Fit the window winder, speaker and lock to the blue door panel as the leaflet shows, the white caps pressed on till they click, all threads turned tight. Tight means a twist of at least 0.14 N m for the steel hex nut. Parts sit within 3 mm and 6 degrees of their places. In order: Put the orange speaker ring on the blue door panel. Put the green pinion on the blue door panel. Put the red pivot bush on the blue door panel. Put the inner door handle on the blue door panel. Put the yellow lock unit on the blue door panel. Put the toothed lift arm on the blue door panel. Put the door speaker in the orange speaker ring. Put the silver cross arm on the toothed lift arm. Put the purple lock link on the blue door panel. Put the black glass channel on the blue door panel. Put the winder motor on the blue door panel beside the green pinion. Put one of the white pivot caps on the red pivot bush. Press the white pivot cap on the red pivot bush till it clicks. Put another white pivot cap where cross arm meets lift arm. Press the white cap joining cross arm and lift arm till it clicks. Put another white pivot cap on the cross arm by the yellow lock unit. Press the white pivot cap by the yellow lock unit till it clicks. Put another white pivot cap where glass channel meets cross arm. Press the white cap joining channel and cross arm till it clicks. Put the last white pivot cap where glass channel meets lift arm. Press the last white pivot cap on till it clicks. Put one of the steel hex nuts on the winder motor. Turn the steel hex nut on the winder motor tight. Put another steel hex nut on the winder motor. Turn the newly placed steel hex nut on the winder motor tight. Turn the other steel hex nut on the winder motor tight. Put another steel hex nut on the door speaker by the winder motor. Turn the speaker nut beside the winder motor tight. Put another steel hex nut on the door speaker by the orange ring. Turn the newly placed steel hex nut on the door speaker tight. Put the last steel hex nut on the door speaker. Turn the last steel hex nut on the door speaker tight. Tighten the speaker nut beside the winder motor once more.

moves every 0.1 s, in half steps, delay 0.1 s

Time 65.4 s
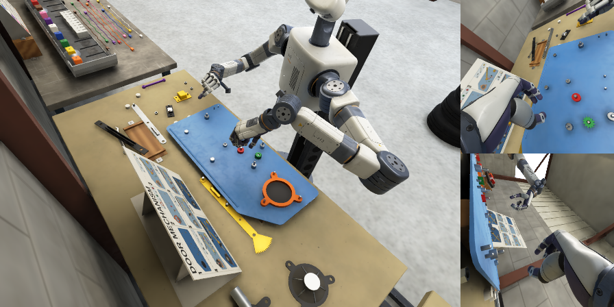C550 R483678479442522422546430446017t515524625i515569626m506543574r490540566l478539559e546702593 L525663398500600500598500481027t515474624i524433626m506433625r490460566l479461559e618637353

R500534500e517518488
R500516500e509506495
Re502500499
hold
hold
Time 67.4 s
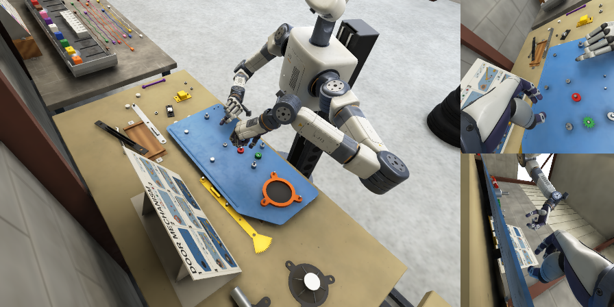C550 R508684446442522422545429446017t515524625i515569626m506543574r490540566l478539559e536705577 L525663398500600500598500481027t515474624i524433626m506433625r490460566l479461559e618637353

hold
hold
R502498493500510500500e486494496
R505498488500520500500e478490488
R509500481500530500500e477496473
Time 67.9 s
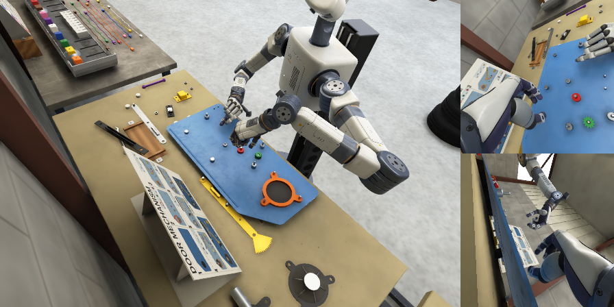C550 R508683446439522424543429445017t515524625i515569626m506543574r490540566l478539559e534704576 L525663398500600500598500481027t515474624i524433626m506433625r490460566l479461559e618637353

R511500480501534502500e488508462
R511500482501530502500e500516460
R509500489500522500500e507516469
R505502494500512500500
hold
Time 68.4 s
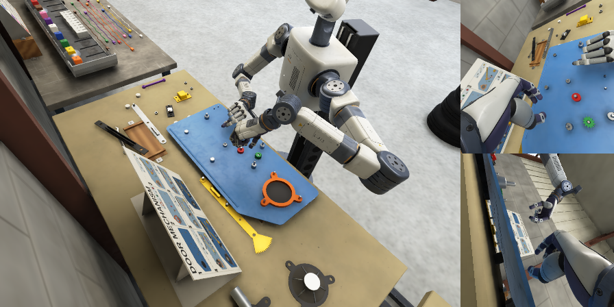C550 R510684442423522440529429436017t515524625i515569626m506543574r490540566l478539559e533707568 L525663398500600500598500481027t515474624i524433626m506433625r490460566l479461559e618637353

hold
R504500499500508500500
R507500496500518500500
R515500493500528500500
R517500493500534500500
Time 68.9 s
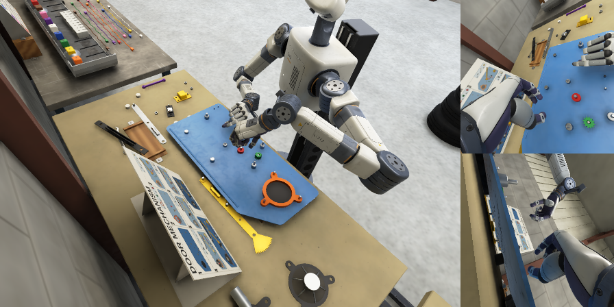C550 R511684442417522449523429433017t515524625i515569626m506543574r490540566l478539559e536710564 L525663398500600500598500481027t515474624i524433626m506433625r490460566l479461559e618637353

R521500494500536500500
R522500496500534500500
R518500497500528500500
R514500498500522500500
hold
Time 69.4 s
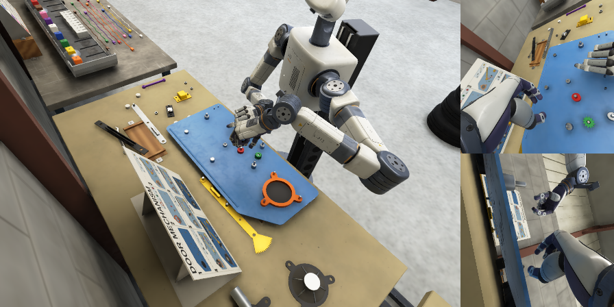C550 R515684442407522472505429430017t515524625i515569626m506543574r490540566l478539559e548717551 L525663398500600500598500481027t515474624i524433626m506433625r490460566l479461559e618637353

R502500499500506500500
hold
hold
hold
R501480502
